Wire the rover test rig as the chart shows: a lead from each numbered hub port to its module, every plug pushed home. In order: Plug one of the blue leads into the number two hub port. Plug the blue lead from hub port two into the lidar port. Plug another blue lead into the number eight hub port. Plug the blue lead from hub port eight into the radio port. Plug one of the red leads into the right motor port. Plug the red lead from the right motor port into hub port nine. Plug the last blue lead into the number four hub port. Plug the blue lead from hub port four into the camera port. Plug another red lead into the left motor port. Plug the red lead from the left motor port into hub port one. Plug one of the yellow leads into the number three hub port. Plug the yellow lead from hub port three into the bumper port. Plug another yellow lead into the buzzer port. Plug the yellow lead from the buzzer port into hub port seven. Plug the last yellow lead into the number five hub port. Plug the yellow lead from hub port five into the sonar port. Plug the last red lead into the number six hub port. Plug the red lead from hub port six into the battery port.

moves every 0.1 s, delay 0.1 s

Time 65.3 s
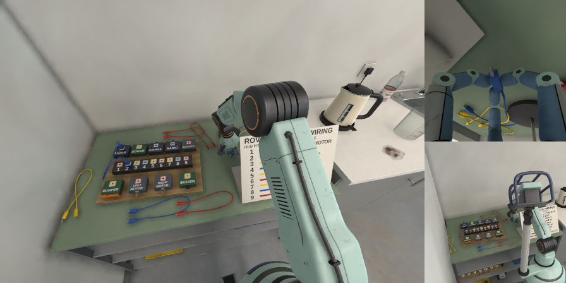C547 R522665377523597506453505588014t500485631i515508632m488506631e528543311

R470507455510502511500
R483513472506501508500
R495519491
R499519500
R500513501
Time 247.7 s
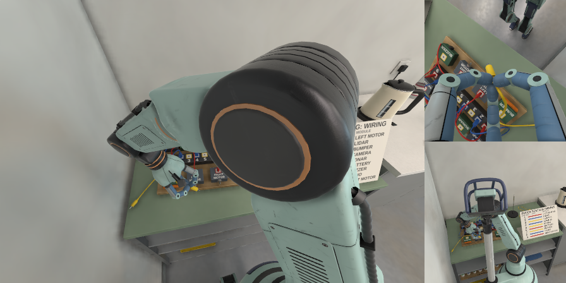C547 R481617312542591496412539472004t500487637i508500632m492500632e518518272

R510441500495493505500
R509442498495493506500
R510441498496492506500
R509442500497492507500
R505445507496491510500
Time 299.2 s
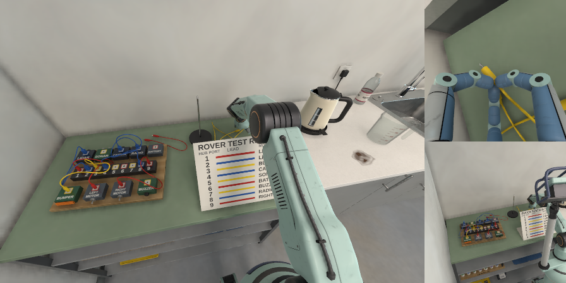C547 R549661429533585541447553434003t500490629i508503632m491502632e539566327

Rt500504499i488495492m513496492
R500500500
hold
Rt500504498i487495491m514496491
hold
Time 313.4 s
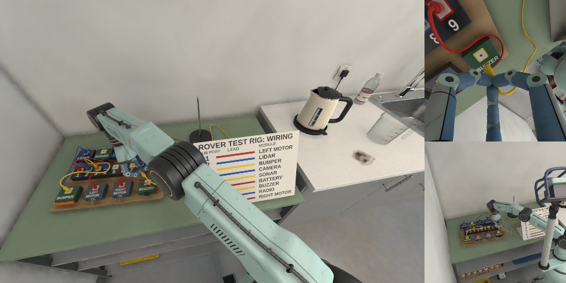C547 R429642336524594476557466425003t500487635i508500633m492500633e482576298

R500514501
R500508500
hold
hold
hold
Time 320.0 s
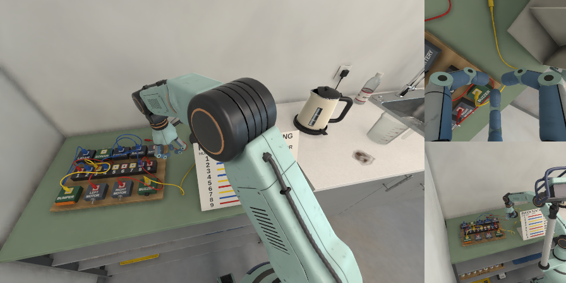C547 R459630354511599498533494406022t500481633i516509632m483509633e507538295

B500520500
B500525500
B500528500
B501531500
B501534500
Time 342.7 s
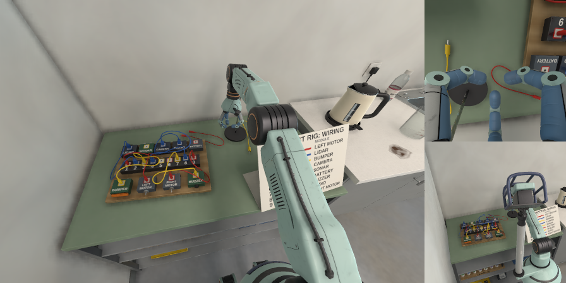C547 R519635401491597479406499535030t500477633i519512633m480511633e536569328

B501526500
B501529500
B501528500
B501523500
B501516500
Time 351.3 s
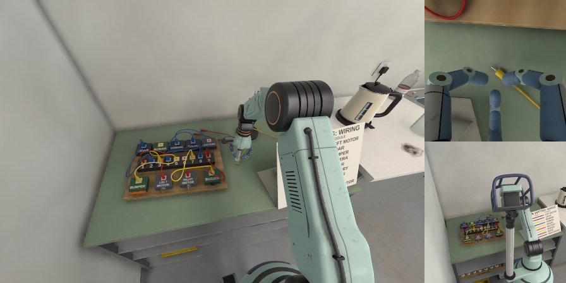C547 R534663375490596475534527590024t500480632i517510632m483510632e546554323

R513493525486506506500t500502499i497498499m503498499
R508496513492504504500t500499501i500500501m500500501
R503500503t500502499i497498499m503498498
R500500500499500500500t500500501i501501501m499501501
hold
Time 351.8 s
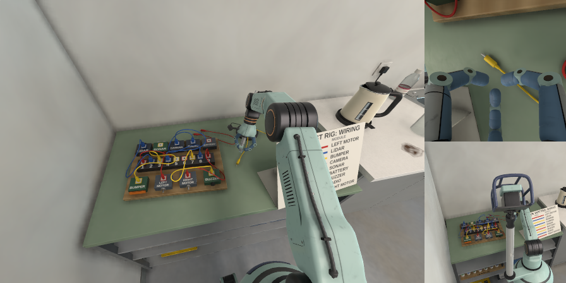C547 R538660383482590461537543582021t500481632i516509632m485509632e550567328

hold
hold
hold
R498510494500501500500
R495519489
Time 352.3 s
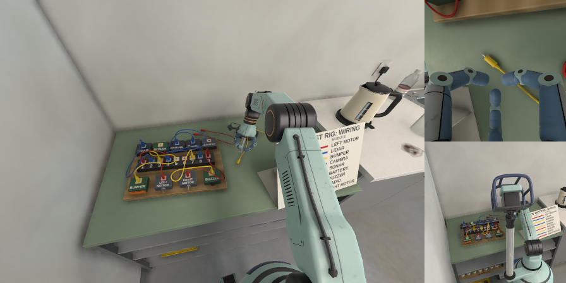C547 R538661383482590460537544582022t500481633i516510632m484510633e550568329

R494521488500502500500
R495521489
R496518492501501501500
R497514495
R499510498
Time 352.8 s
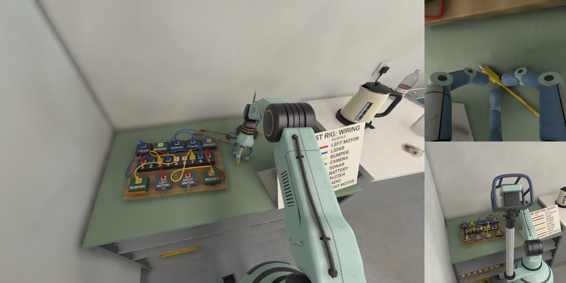C547 R535672377480590461539544581022t500481633i516510632m484510633e549568329

R500508500
hold
hold
R500504500t500505500i496498500m504498500
R500505500
R500504500m504498500
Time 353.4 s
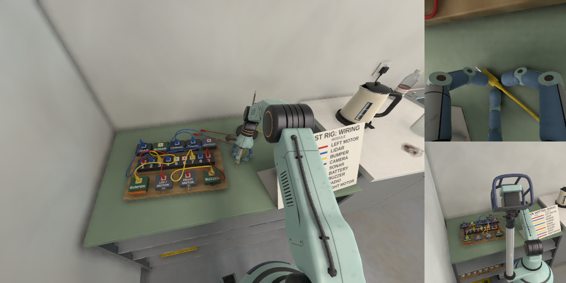C547 R535674377480590461539544581021t500481632i516509632m484509632e549569329

Rt500504501i496498500m504498500
Ri496498500m504498500
Ri496498500m504498500
Rt500499501i496497500m500500499
Ri500499500m501499499
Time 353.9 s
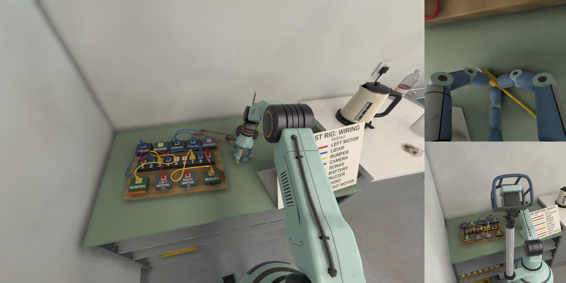C547 R535674377480590461539544581013t500482632i510506633m489506633e549569329

Rt500503499i496498497m505497497
R500503500t500507497i493496493m509495494
R500500500t500509496i490494492m512494492
R500495500
R500490500i490495493
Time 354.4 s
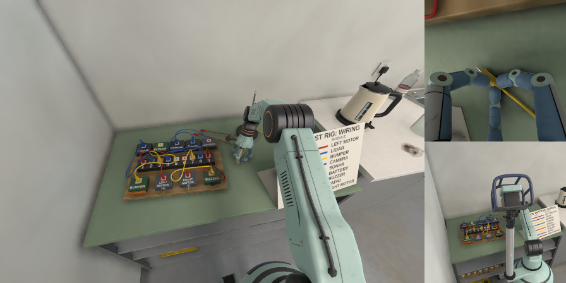C547 R535674377480590461539544581007t500486629i509504632m491504632e549568329

R500484500t500503500i489496493m511496493
R500475500t500502501i489497493
R500468500t500502501m511497493
R500478500t500502500i488497492m512496492
Rt500503500
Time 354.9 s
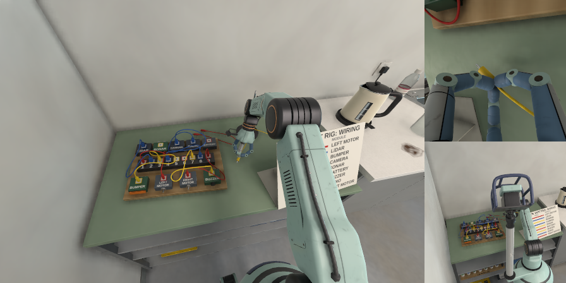C547 R535662377480590462539543581003t500490628i509502632m492502632e549561326

R500500500499500500500
R500500500i487496492
Rm513496492
Rt500492507
Rt500488508i492498495m508497495
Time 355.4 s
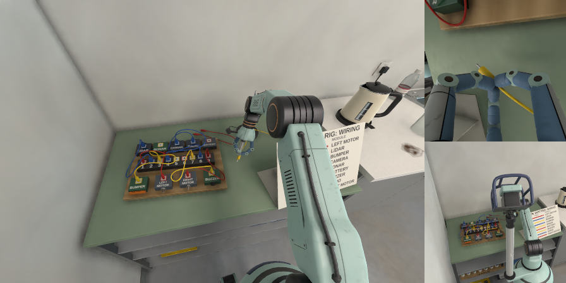C547 R535661377480590461539544581002t500491629i509501633m492502633e549561326

Rt500488508
Rt500488507m508499494
Rt500487506
Rt500489505
Rt500491502
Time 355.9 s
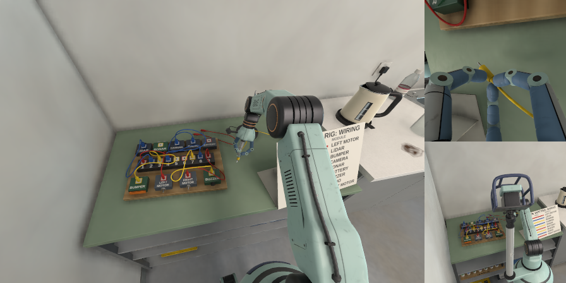C547 R535661377480590461539544581011t500476639i509500632m492500632e549561326

Rt500493500
hold
hold
hold
Rt500506499
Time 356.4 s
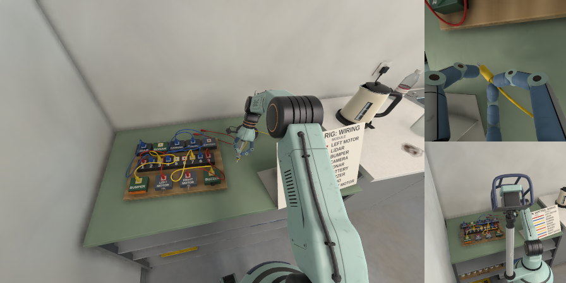C547 R535661377480590461539544581019t500465640i509500632m492500632e549561326

Rt500511498
Rt500511498
Rt500510498
Rt500510498
Rt500509498
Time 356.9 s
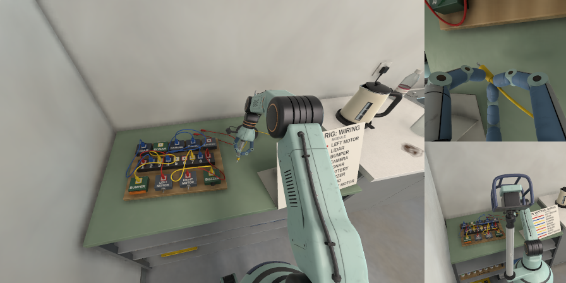C547 R535661377480590461539544581010t500477638i509500632m492500632e549561326

Rt500511496i494499496m507499496
hold
hold
hold
R491475497503502494500
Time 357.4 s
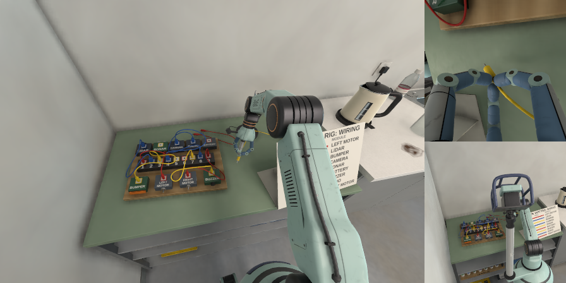C547 R535661377480590461539544581005t500486636i509501633m492502633e549561326

R481451494506505489500
R475441491508506487500
R473446490508506487500
R468450491508506487500
R461455492509506488500
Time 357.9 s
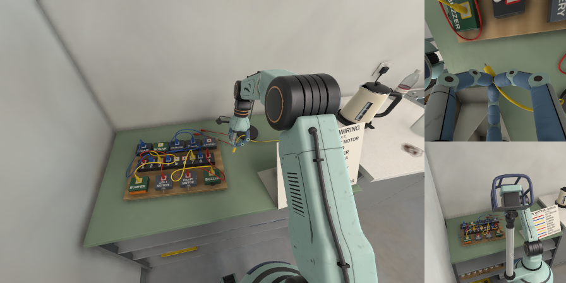C547 R526638374494596472553526581005t500486636i509502633m492502633e541541313

R451465492511506489500
R444477493511505490500
R441487495511505491500
R439493496513505492500
R440501497514505492500
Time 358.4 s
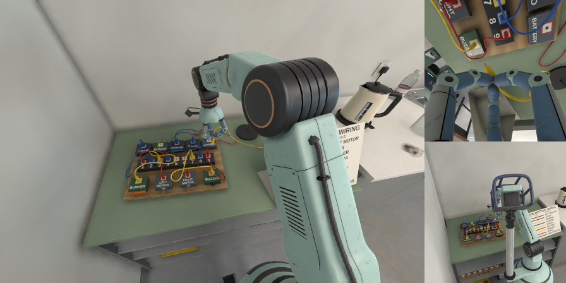C547 R498621370512599492564498577005t500487636i509502633m492502633e526532300

R440509498515505492500
R443521500516506492500
R446531501518506492500
R450538502520506492500
R456541502519505493500
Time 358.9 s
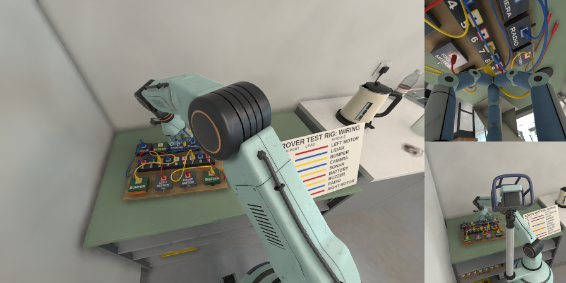C547 R467629370529594518569467564005t500487636i509502633m492502633e505542298

R474537501512503495500
R493529501
R501521501
R502516500
R501509500
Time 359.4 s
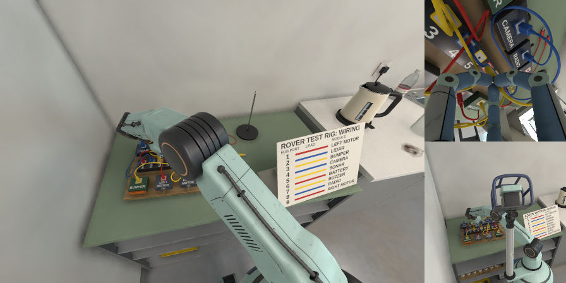C547 R455647370537587533569451553005t500487636i509502633m492502633e492557298

hold
hold
R500500500
hold
R500502500500500502500
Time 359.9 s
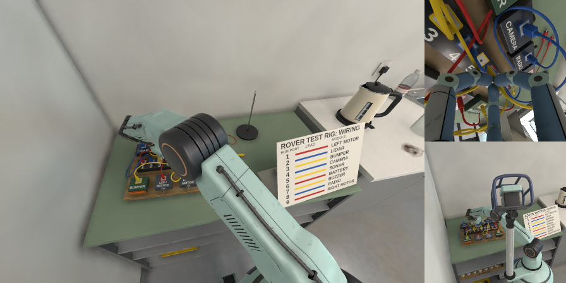C547 R455649370537587533569451553005t500487636i509502633m492502633e492557298

R501506499499500504500
R502508498498500504500
R501506499
R501505500
R500505500
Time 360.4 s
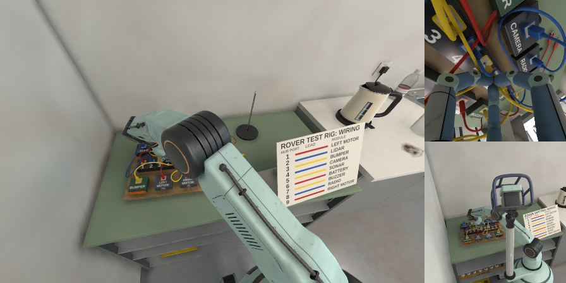C547 R455651370533589531571455554005t500487635i509502633m492502633e493556299

R500506500
R500507500t500500501
R500507500i494498496
Rt500500501m506498496
Rt500501499
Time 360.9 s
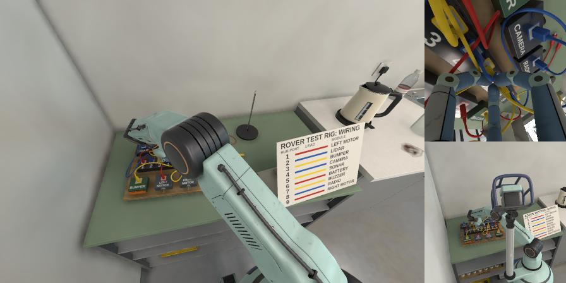C547 R455654370533589531571455554005t500487636i510502633m492502633e493557299

hold
Rt500500498
hold
R500499500
R498498500t500500502
R494499499
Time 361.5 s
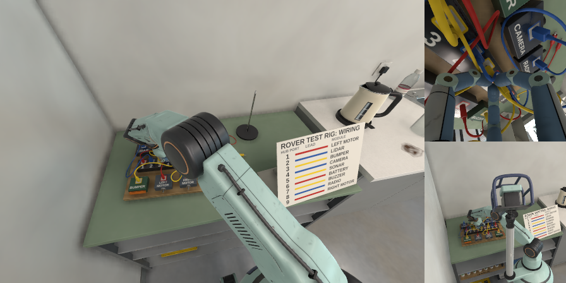C547 R455653370533589531571455554005t500487634i510501633m492501633e493557299

R493500499
R496501500
R498502500
R499503500
R499504500
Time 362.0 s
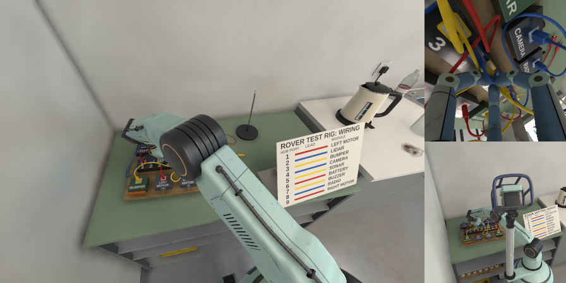C547 R454654370533589531571455554005t500487636i509502633m491503633e492558299

hold
hold
hold
R501503500
R503503500
R504503500
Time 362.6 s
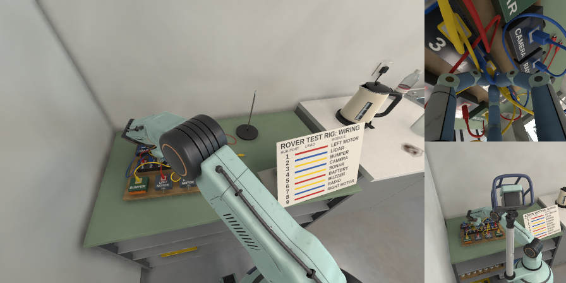C547 R454654370533589531571455554005t500487636i509502633m491503633e492558299

R505503501499500501500
R504503501495499506500
R503503500491499510500
R501504500493500507500t500500499
R500507500
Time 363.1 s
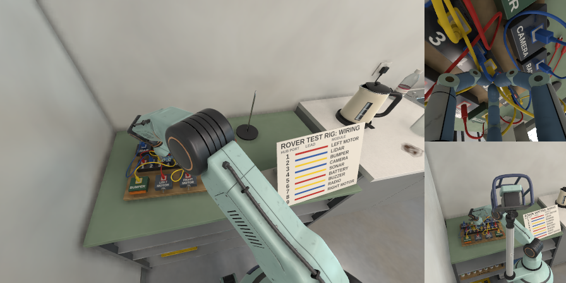C547 R455654370524594525574466558005t500487636i510501632m492502632e496555301

R500508500
R500509500t500501499i495499498m505499498
R500510500
R501511500500500500500
R501512500
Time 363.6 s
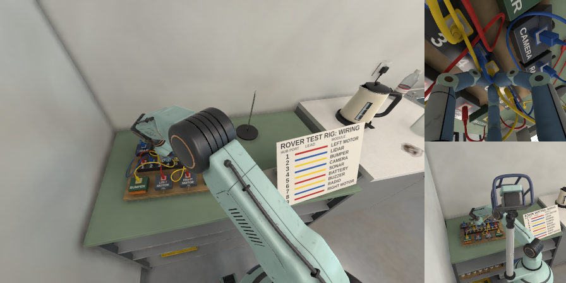C547 R455656370523594524575467558006t500487635i510502632m492502632e496556302

R501513500t500500501
Rt500501501i497499499m503499499
hold
hold
Rt500502499
R501506500t500491496i509509501m488509501
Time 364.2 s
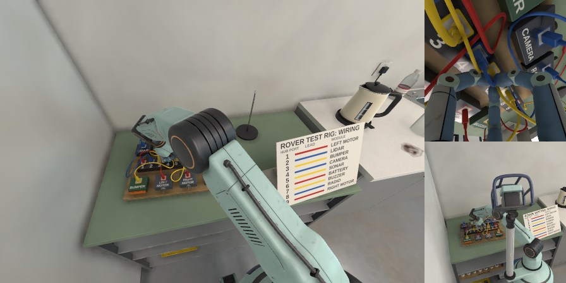C547 R455657370523594524575467558006t500487636i511503631m492503631e496556302

R501502500t500489496i510510502m486510502
R501499500t500488496i511511502m485511502
R500496500t500492498i505505501m494504501
R500497500i501500500m500499500
R500496500i498498500m503498500
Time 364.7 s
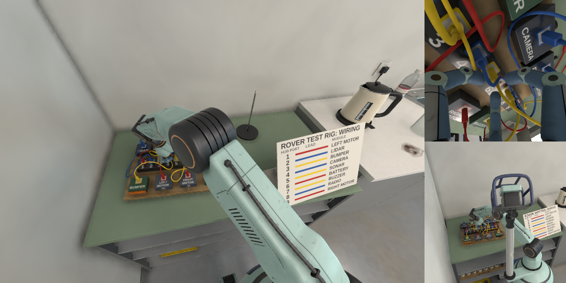C547 R455656370523594524575467558034t500475631i521513633m478513633e496556301

R499492500t500501501
R498486499t500504502
R496478496
R492469493t500503501
R492474494
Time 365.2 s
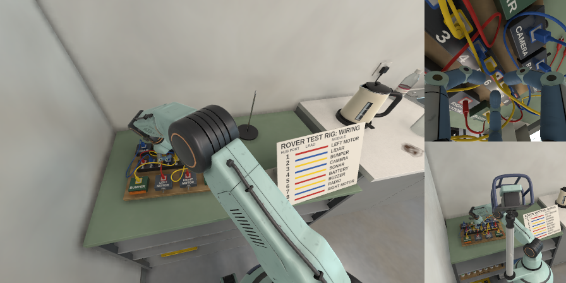C547 R455650369523594524575467558029t500477632i519511633m481511633e497553300

R496487498t500501500
hold
hold
hold
R481484490t500501500i498498499m502499499
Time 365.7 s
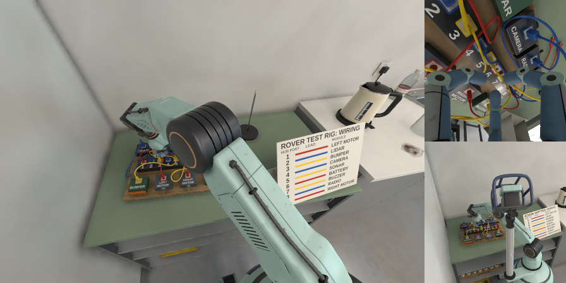C547 R452643367523594524575467558028t500478632i519511633m481511633e497550298

R466466481499498500500t500504498i495496497m505497497
R484455483494487497500t500501500i498498499m502499499
R513451492489475494500t500504498i495497497m505497497
R530451498487470494500t500500501i499500500m501499500
R536457500486469494500t500503499i495498498m504497498
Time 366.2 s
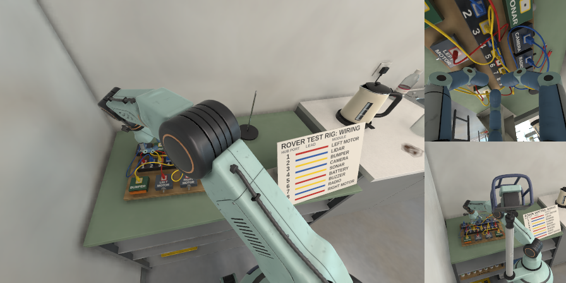C547 R449622361522595520555471578019t500481631i515508631m485509631e500542293

R543470504485469493500t500499501i503502502m498501502
R550483509485470492500t500499501
R555493512485471492500
R557499514486472492500i502501501
R557504515486473492500
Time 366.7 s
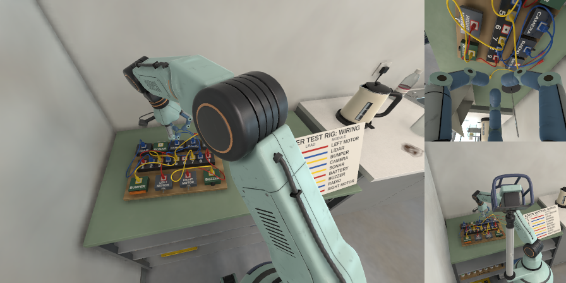C547 R472610364526596509504489599021t500481632i516509632m485509632e511534294

R557508515486473492500
R556513516486473493500
R554517516485473493500
R550523515485472493500
R546530515485471493500
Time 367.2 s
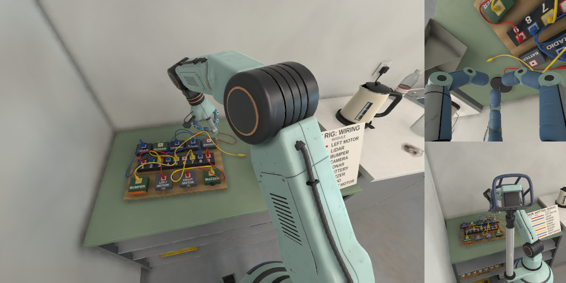C547 R506617374537593500450520584022t500481633i517510632m484509632e523535301

R538539515485470494500
R529548514484469494500
R522552513485470494500
R517554512485471495500
R514558511485470495500
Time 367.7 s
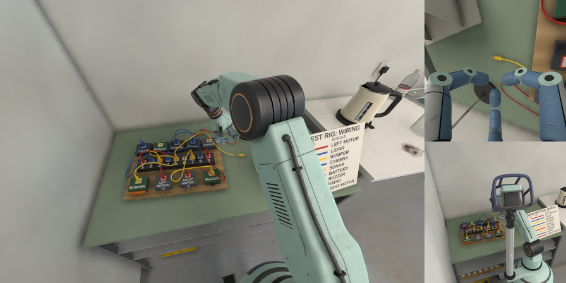C547 R524641381548588497418546535022t500481633i517510632m484509632e524548313

R511554509487472496500
R506534505492483498500
R501511502
R499501500500499500500
hold
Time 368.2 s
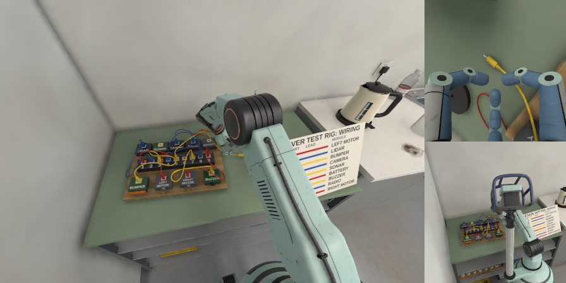C547 R528659384553585499415553500022t500481633i517510632m484509632e522557318

hold
R507510501501499500500
R515521501
R518525501500499500500
R517524502
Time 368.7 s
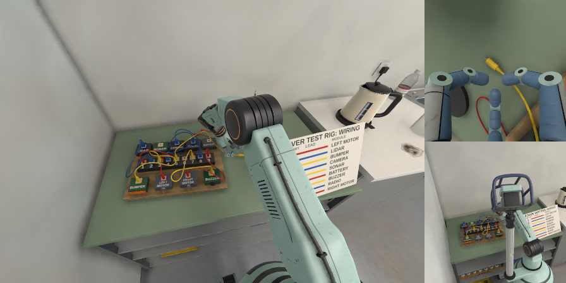C547 R532665385553585500415553499022t500481633i517510632m484509632e524559320

R511519501501499500500
R505514500
R502510500
R501508500
hold
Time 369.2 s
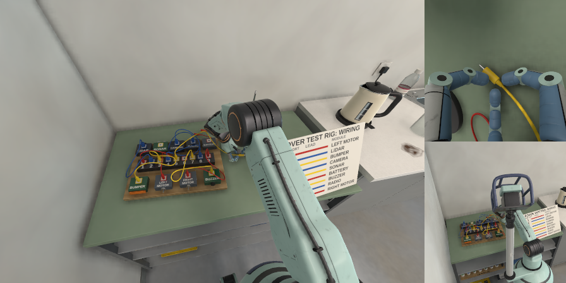C547 R536673385553585502415553498022t500481633i517510632m484509632e525563322

hold
R500502500t500506500i496499501m504498501
R500503500
Ri496499501
Rt500499500i495498500m505498500
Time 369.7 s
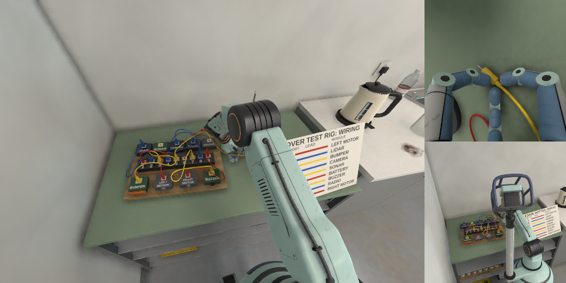C547 R536674386553585502415553498016t500484633i514508633m487507633e525563323

Rt500499500i495498500m505497500
Ri495498500m505497500
Ri495498500m505497499
Ri499500499m501499499
Rt500504498i494498496m506497495
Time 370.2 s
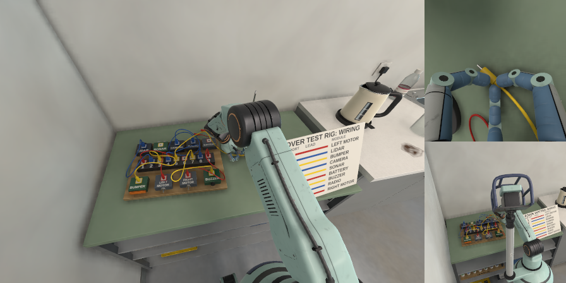C547 R536674385553585502415553498010t500483633i510505633m491504634e525563323

Rt500505498
R501498500m506497496
R501494500
R501489500
R500484499t500502499i493497496m507497496
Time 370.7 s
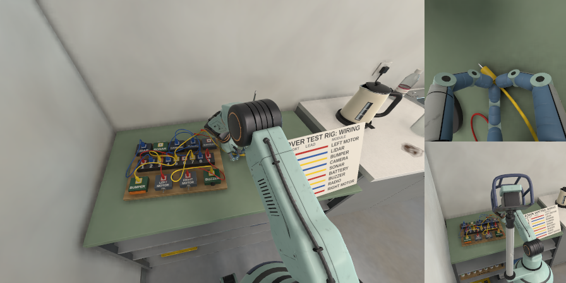C547 R536672385553585502415553498006t500487631i509504632m492503633e525562322

R500475500t500502499m508497495
R500469500t500503499i492497495m509497494
R500479500t500503499i491496494m510496494
R500493500t500504499i490496493m510496493
Rt500503499i489496493m511496492
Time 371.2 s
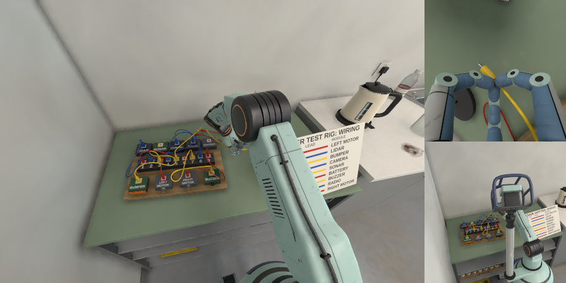C547 R536661385553585502415553498003t500490629i509502633m492502633e526555319

Rt500503499i488496492m512496492
Rt500497506i487496492m512496491
Ri491497494m508497495
Rt500497506
Rt500495506
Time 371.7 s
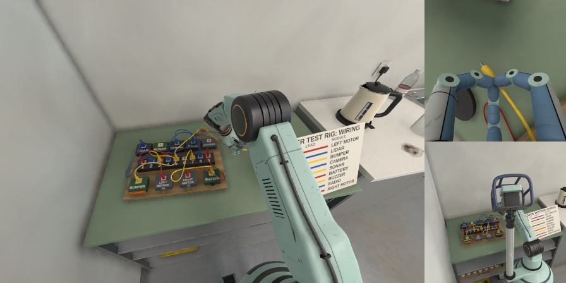C547 R536661385553585502415553498003t500489633i509502633m492501634e526555319

Rt500494506
Rt500493506
hold
hold
hold
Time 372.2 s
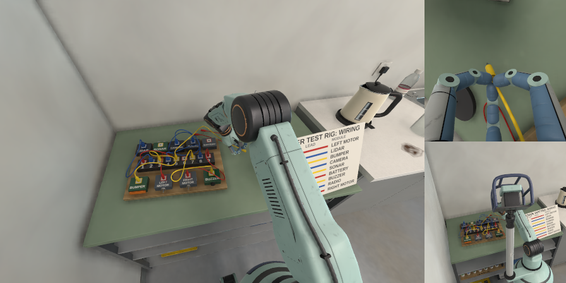C547 R536661385553585502415553498004t500486638i508500632m492500633e526555319

hold
R494474499501501504500
R487448498501503507500
R483437496502503509500
R481442497502503510500
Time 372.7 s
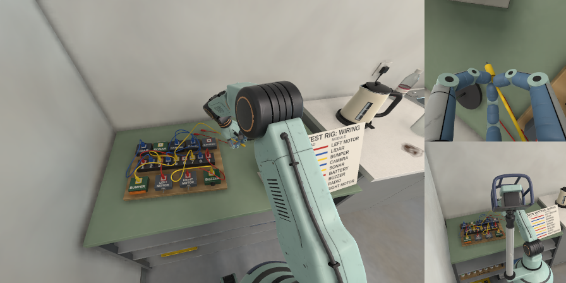C547 R531643384545589502411545502007t500482640i508500632m492500633e528544312

R475444499502503511500t500504498
R468449500503502511500
R458456501503501511500t500505498
R451464503503501512500t500504498
R447473505503501513500
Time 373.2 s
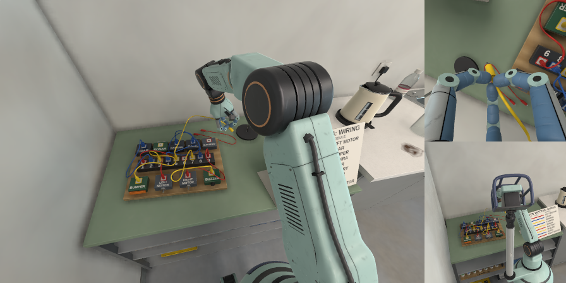C547 R514619384528596506404528507005t500485639i508501632m492500633e528535304

R445477506503501513500t500502498
R443481506503500513500
R441485507503500513500
R440489507503500513500
R441494506503500513500
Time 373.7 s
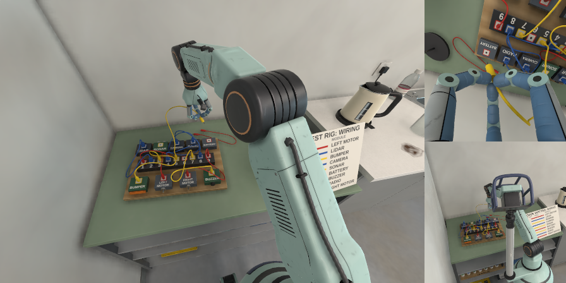C547 R479607388503599511400502508005t500485638i508501632m492500633e519540304

R441502507503500513500
R441510507502500513500
R446524507501500512500
R452537507500500511500
R457545507499500510500
